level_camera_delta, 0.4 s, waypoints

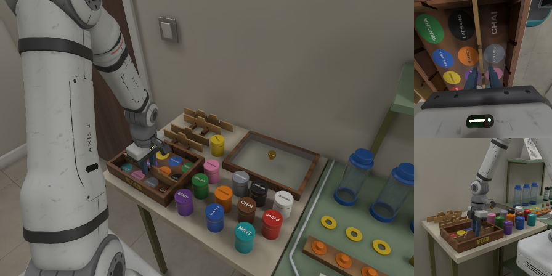R -214 591 588, -11 99 6, -58 -1 -82, 24. Base. Camera 627, -3 63 78, 100 5 0

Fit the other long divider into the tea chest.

R502483499500500500499 B500500500
